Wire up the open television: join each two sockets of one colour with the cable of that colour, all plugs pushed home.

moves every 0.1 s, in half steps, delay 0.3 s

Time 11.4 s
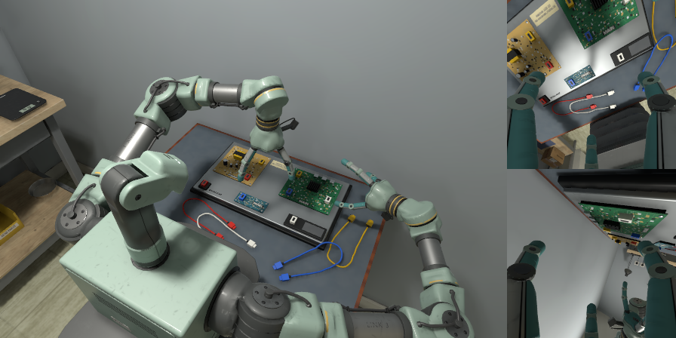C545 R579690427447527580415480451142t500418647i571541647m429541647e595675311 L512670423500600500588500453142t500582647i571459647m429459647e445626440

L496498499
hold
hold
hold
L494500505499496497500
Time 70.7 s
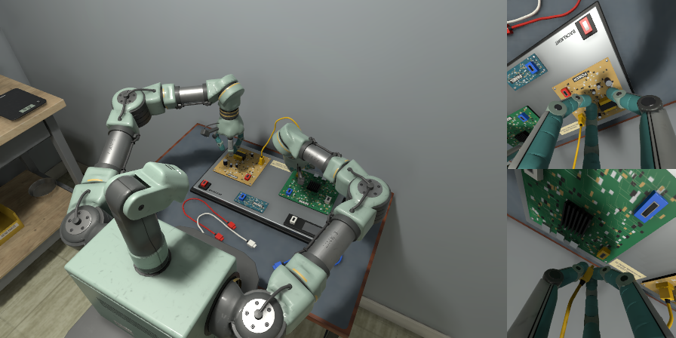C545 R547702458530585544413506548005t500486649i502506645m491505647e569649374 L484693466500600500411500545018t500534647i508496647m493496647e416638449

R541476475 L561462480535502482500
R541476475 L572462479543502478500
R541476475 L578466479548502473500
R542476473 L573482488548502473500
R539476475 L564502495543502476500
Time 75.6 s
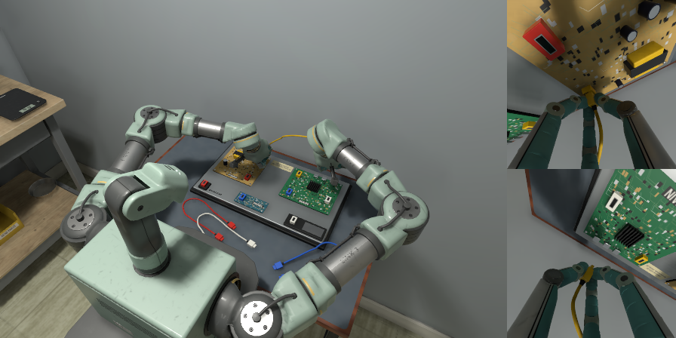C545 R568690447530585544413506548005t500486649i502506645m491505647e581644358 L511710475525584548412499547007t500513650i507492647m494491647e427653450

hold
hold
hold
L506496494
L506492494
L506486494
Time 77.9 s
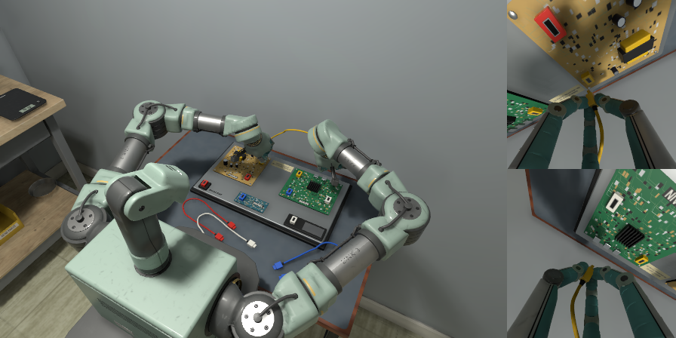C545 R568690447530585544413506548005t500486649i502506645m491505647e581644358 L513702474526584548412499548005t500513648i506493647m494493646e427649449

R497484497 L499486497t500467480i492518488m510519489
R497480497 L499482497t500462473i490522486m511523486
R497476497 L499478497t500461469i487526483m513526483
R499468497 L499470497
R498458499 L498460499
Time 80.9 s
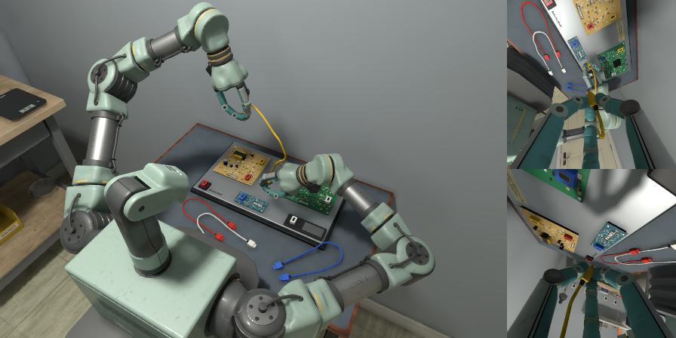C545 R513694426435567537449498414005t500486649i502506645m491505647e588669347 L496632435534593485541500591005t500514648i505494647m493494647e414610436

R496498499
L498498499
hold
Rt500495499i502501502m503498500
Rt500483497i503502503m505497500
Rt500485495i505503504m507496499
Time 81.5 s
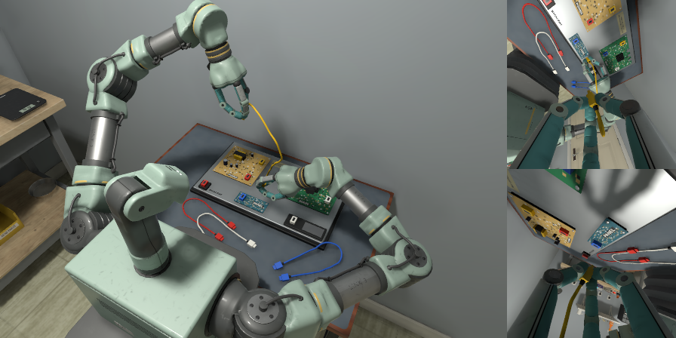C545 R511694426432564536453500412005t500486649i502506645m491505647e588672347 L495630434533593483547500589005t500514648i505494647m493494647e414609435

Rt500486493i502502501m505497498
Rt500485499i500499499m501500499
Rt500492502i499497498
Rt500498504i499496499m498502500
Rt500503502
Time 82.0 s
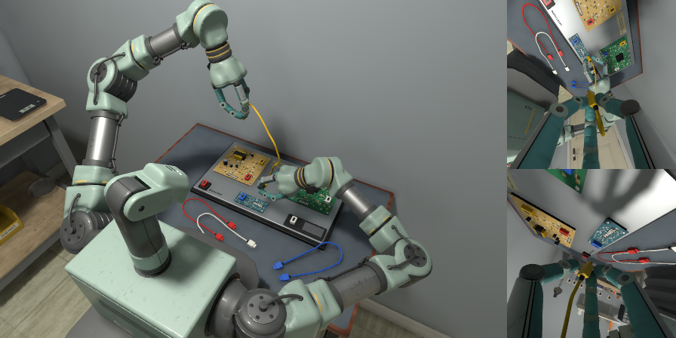C545 R511694426432564536453500412016t500469643i507509648m495502647e588672347 L495630434533593483546500589005t500514648i505494647m493494647e415609435

Rt500503501
Rt500502500
Ri500499499
hold
hold
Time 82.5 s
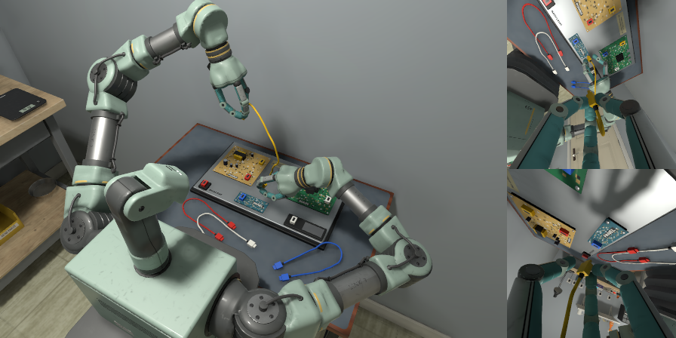C545 R511694426432564536453500412019t500465647i507505647m492504647e588672347 L495630434533593483546500589005t500514648i505494647m493494647e415609435

hold
R504492495
R509486490
R521474486
R531466481
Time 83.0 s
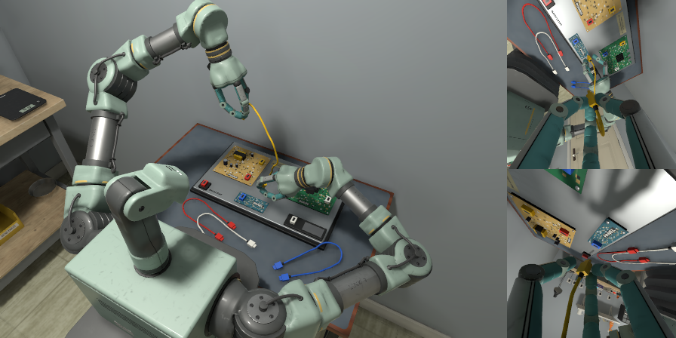C545 R511694426432564536453500412019t500466646i508504647m492504647e588672347 L495630434533593483546500589005t500514648i505494647m493494647e415609435

R541458475
R545454472
R546452473
R544452474
R536460478
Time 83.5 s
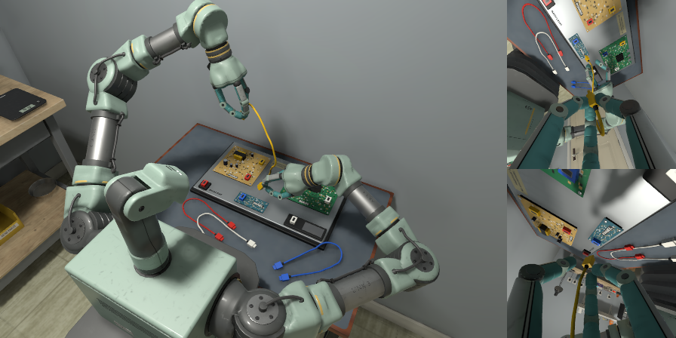C545 R516689423432564536453500412019t500466646i508504647m492504647e590669344 L495630434533593483546500589005t500514648i505494647m493494647e415609435

R526470483
hold
R506488494
hold
hold
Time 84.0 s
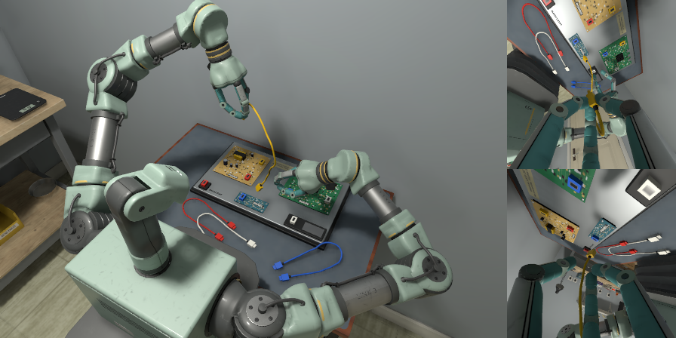C545 R523683419432564536453500412019t500466646i508504647m492504647e592665338 L495630434533593483546500589005t500514648i505494647m493494647e414609435

L497498497
R498498499
hold
hold
hold
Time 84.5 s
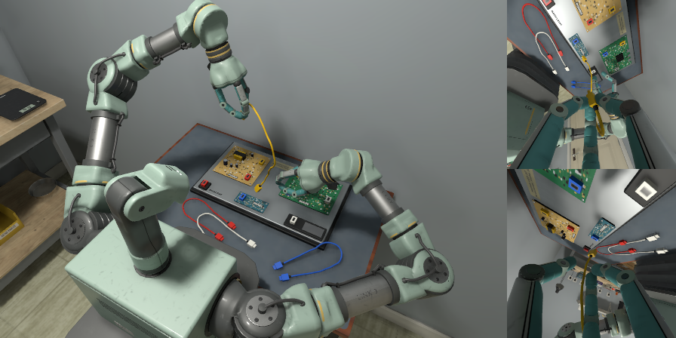C545 R525681419432564536453500412019t500466646i508504647m492504647e593665337 L495630434533593483546500589005t500514648i505494647m493494647e415609435

hold
hold
hold
hold
hold
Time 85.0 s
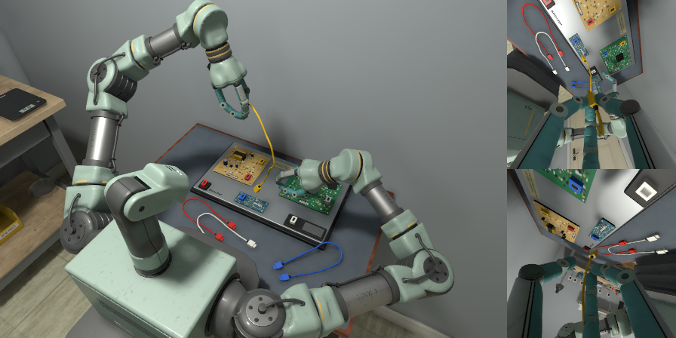C545 R525682419432564536453500412019t500466646i508504647m492504647e593665337 L495630434533593483546500589005t500514648i505494647m493494647e414609435

R490500497497504501500
R484504497494512505500
R470512497489524509500
R458518495485536514500
R444524497479548519500
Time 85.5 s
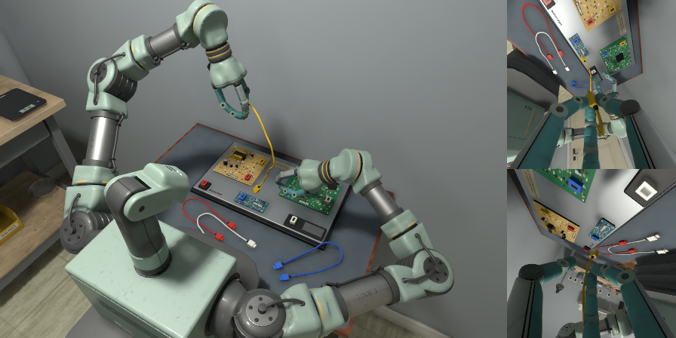C545 R524682419432564536453500412019t500466646i508504647m492504647e593665337 L495630434533593483546500589005t500514648i505494647m493494647e414609435

R436528496476554524500
R433530500478552524500
R437530505481544521500
R444530510486532517500
R453528516
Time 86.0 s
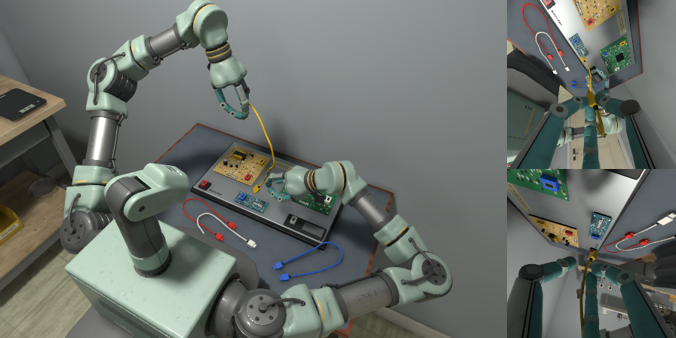C545 R516686419437562546432484428019t500466646i508504647m492504647e593667337 L495630434533593483546500589005t500514648i505494647m493494647e414609435

R462526520
R469524519499504502500
R478518516
R484512510
R490506505
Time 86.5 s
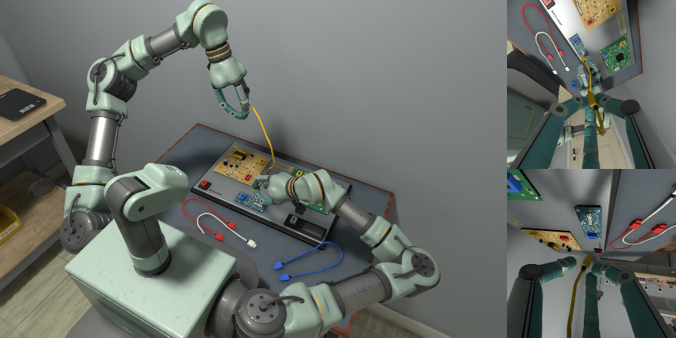C545 R507692421440561552423473442019t500466646i508504647m492504647e590672342 L495630434533593483546500589005t500514648i505494647m493494647e414609435

hold
hold
hold
hold
R499496497
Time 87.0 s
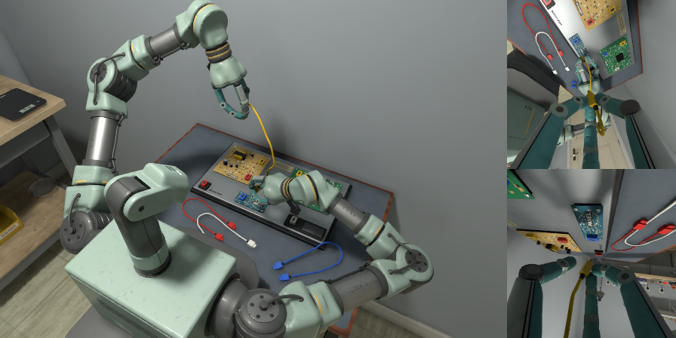C545 R504694423440560552423473443019t500466646i508504647m492504647e589674345 L495630434533593483546500589005t500514648i505494647m493494647e414609435

R499494497497498501500
R501492498
R501492498497498503500
hold
R498494499
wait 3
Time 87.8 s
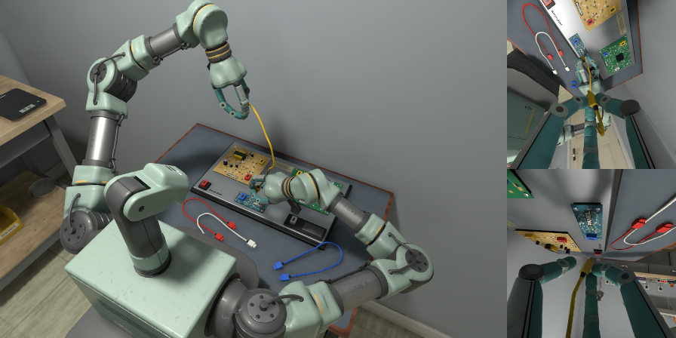C545 R505694423439560551424471442019t500466646i508504647m492504647e589674345 L495630434533593483546500589005t500514648i505494647m493494647e414609435

Rt500510500i496498497m504498497
Rt500522501
Rt500522500
Rt500521498
Rt500526492
Rt500530488i494494496m505495496
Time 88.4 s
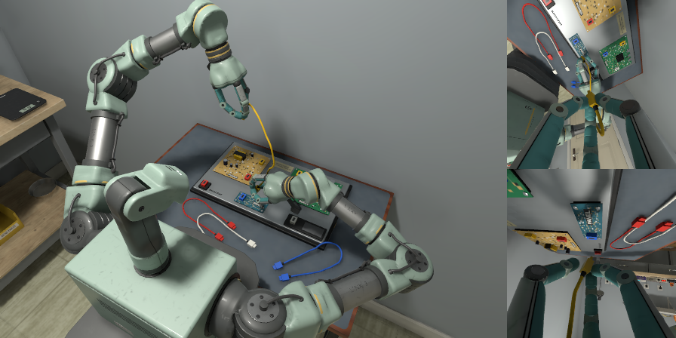C545 R504693424438560551424470442011t500475647i507503645m493503646e589674345 L495630434533593483546500589005t500514648i505494647m493494647e414609435

Rt500533483i492488494m508489494
Rt500536475i490480491m510481491
Rt500537469i488472487m512474487
Rt500536467i488470485m512470485
Ri486470483m513470483
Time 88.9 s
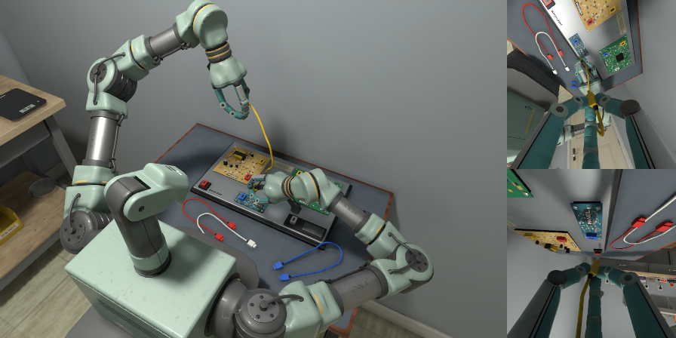C545 R504693424438560551424470442008t500490649i506511647m494511646e589674345 L495630434533593483546500589005t500514648i505494647m493494647e414609435

hold
hold
hold
R504498501499502497500 L497502503500494500500
R508498507495506496500 L496510511502488501500
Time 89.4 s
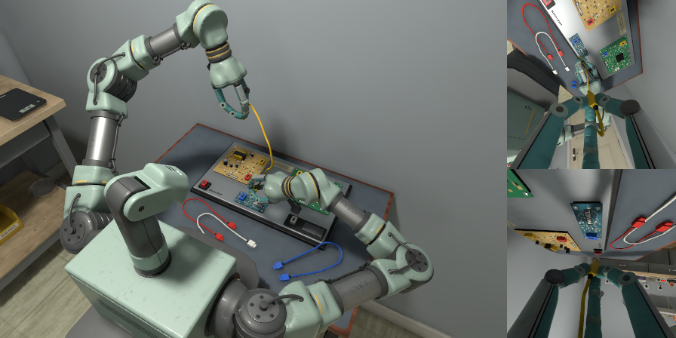C545 R504693424438560551424470442006t500489647i506509647m494509646e589674345 L495630434533593483546500589005t500514648i505494647m493494647e414609435

R517496518492514493500e498476512 L494522525503476503500
R525496527487522489500 L492534539503464503500
R538496539481532486500 L489548555505450506500
R548496549478540483500 L487558567507438504500
R554494555477546480500 L485566575508428502500
R559494559477550480500 L485570581508422501500
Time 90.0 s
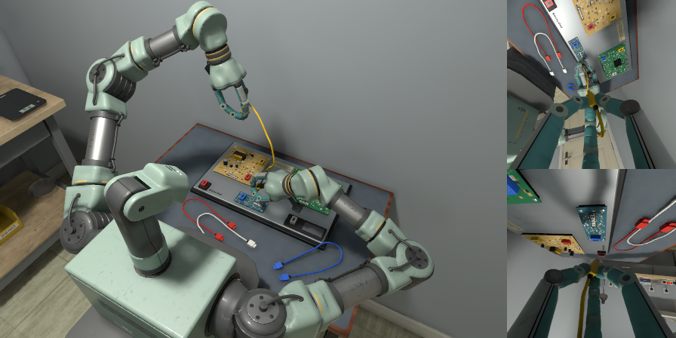C545 R507693426443564552420471447006t500489647i506509647m494509646e589671347 L495633437534593487538499593005t500514648i505494647m493494647e413610436

R562494562479552479500 L484574583509420499500
R562496562481554479500 L485576586509420497500
R562496562484556478500 L485576586509420492500
R562494562486556479500 L485576586510420488500
R562496562486556477500 L486576584511420485500
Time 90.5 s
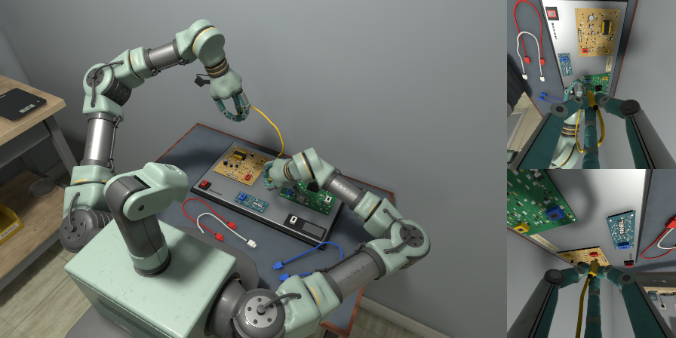C545 R516694435463576554407474473006t500489647i506509647m494509646e585661354 L493644450533594504499496600005t500514648i505494647m493494647e408616440

R562498562488556477500 L485576586512422481500
R560504561493556477500e445456560 L486578584511424478500
R559510559495554477500 L486578584512428476500
R555522553496548480500 L486582577509436478500
R546532546497540482500 L488584570509446480500
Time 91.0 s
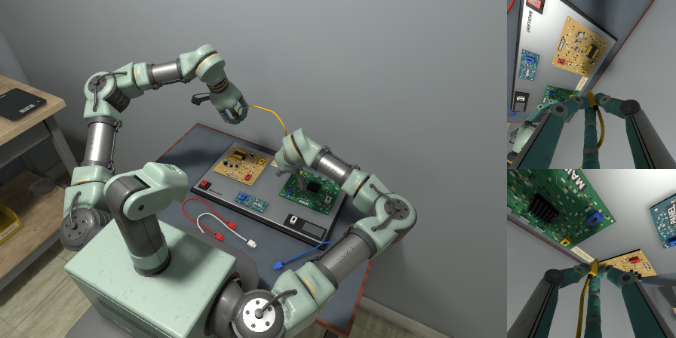C545 R531694448497585552402488514006t500489647i506509647m494509646e578651365 L490660469530591529444492583005t500514648i505494647m493494647e405624444

R537540535500530487500 L490580558507460485500
R528544526501520490500 L492572544506472489500
R517538514502512494500 L495558528504484493500
R509532505 L498544514
L501526504
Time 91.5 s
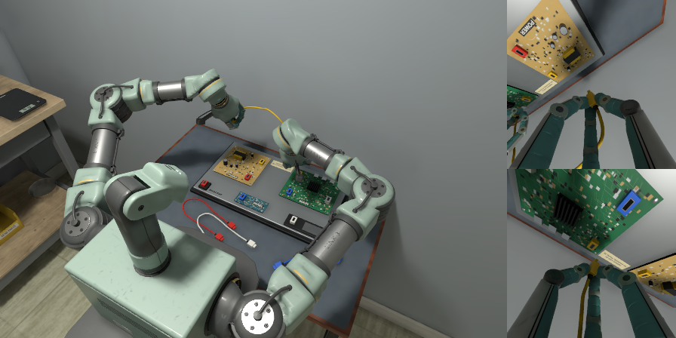C545 R541698458522586547409500541006t500489647i506509647m494509646e569647374 L488675484527585545417497555005t500514648i505494647m493494647e403636448

L500512500
hold
hold
hold
hold
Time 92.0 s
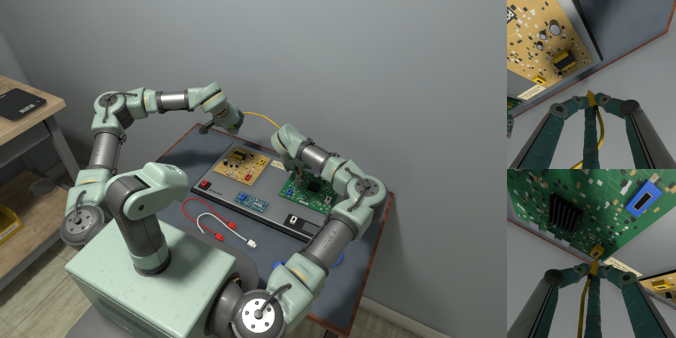C545 R544704461528585545412503548006t500489647i506509647m494509646e567651376 L487685489525583550412499547005t500514648i505494647m493494647e402642450

hold
R501498496
L501496496
R503498497
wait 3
R501500496500504500500
R502502494501506498500
R502506494501508498500
R499510496
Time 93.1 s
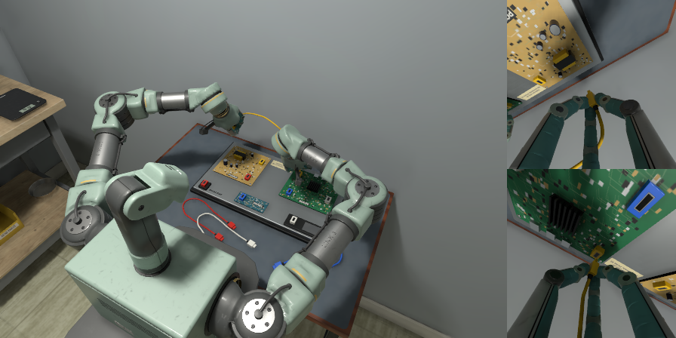C545 R544705461528585545412503548006t500489647i506509647m494509646e568651376 L487685489525583549412499547005t500514648i505494647m493494647e403642450

R499510497
R499512497
R501514498
R501518496
R499520496
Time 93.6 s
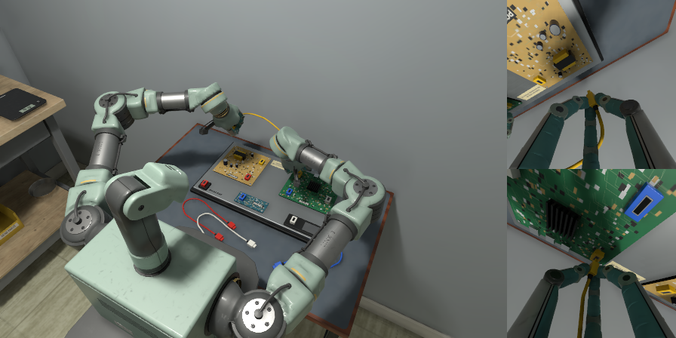C545 R544707460530584544414504551006t500489647i506509647m494509646e567652376 L487685489525583550412499547005t500514648i505494647m493494647e403642450

R499526496
R500532494
R500538494
hold
hold
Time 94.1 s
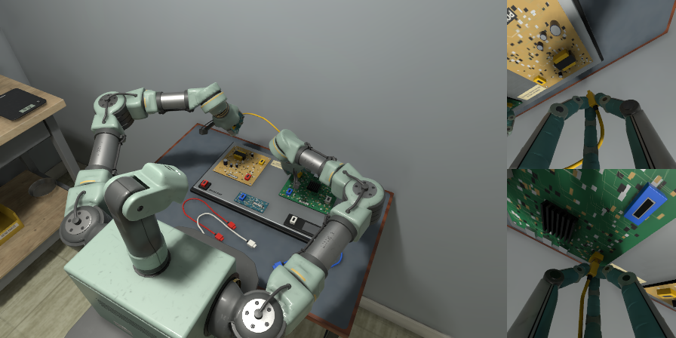C545 R544708461531584546414504551006t500489647i505509646m493509646e567653377 L487685489525583550412499547005t500514648i505494647m493494647e403642450

R498528493495500503500
R500520494
R500512494
R500506494
R500504494
hold
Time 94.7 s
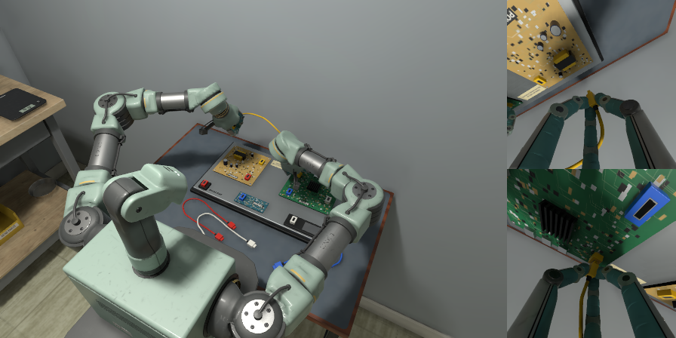C545 R544709461531583546414503551005t500489647i504509646m493508646e567654377 L487685489525583550412499547005t500514648i505494647m493494647e403642450

hold
hold
R499498496
R499490496
R501488498499500497500
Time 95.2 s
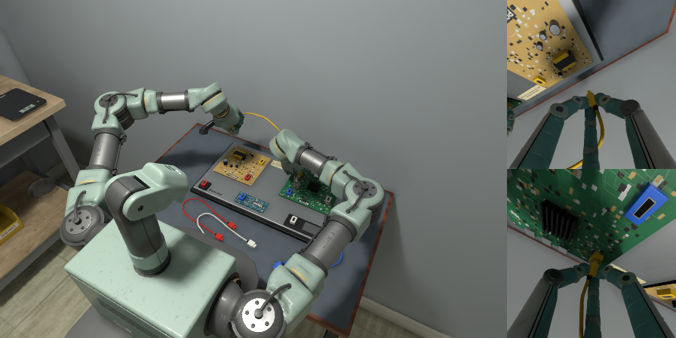C545 R544708461530584545414504551005t500489647i505509646m493508646e567653377 L487685489525583549412499547005t500514648i505494647m493494647e403642450

R500488500502498494500
R500492500502498494500
hold
R499498497
R501500498
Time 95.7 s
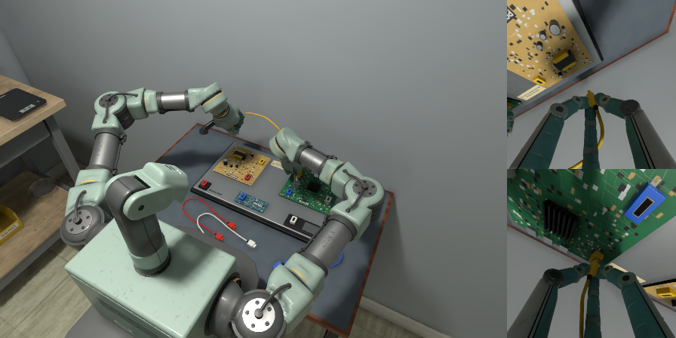C545 R544707461531584545414505551006t500489647i505509646m493508646e567652377 L487685489525583549412499547005t500514648i505494647m493494647e403642450

R501502498
R501506498
R499510496
R499516496
R499524496
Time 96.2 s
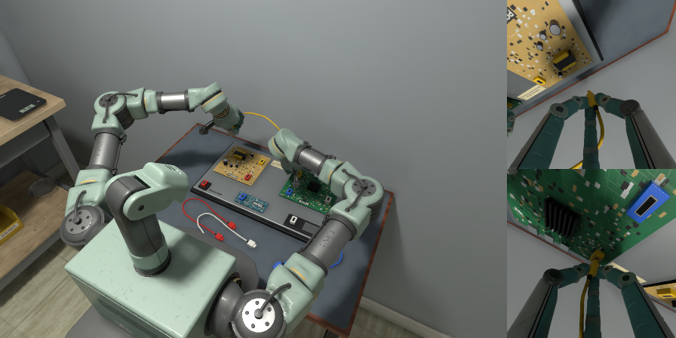C545 R544707461532583545414506550006t500489647i505509646m493508646e567652377 L487685489525583550412499547005t500514648i505494647m493494647e403642450

R499530496
R500536494
R500540494
R499542496
R499540496
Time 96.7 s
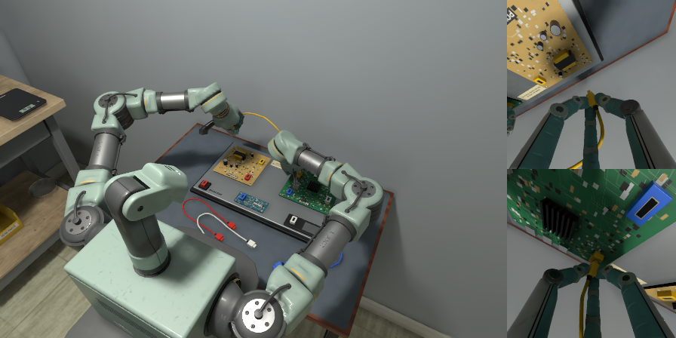C545 R544708461532582547414505550005t500489647i505509646m493508646e567653377 L487685489525583550412499547005t500514648i505494647m493494647e403642450

R499532496
R501524496
R501516496
R501510498
R501508498
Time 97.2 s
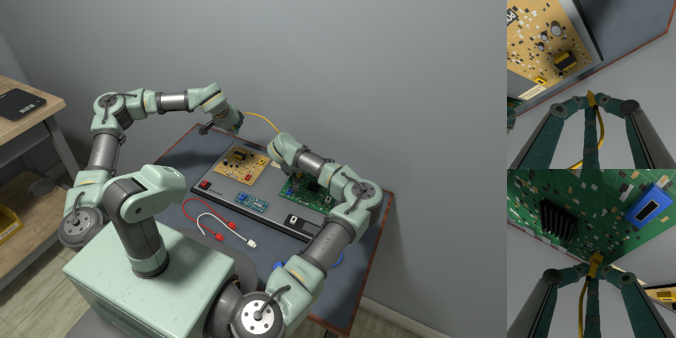C545 R544709461533582548413505550005t500488647i504508645m492507646e567654377 L487685489525583550412499547005t500514648i505494647m493494647e403642450

hold
hold
hold
R501518496495498503500
R499526497491498501500
